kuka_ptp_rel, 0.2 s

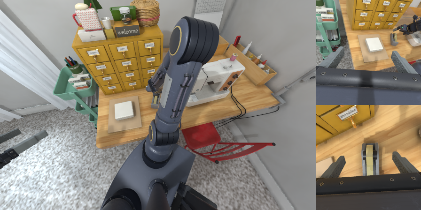R joints 48 2 2 136 -110 19 -61, 273 -488 120, 27 -46 -85, -90 -42 -6, 110. L joints -16 0 -8 109 41 55 105, 413 62 385, 26 -81 -52, -90 -41 18, 110. Torso joints 465. Camera 7 -60 715, 27 -46 -84, -86 -51 0

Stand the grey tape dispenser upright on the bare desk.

R: PTP_REL {A1 -1.26, A2 -4.08, A3 0.97, A4 1.66, A5 -1.34, A6 2.84, A7 1.43}
